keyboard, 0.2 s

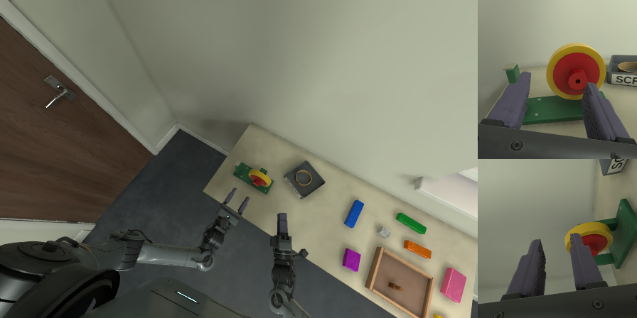R 177 777 59, 7 0 100, 0 100 0, 31. L 7 802 152, 53 1 85, 81 30 -51, 60. Base. Camera 932, 0 93 37, 100 0 0

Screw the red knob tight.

L> a5 r3 s2 k1 l1
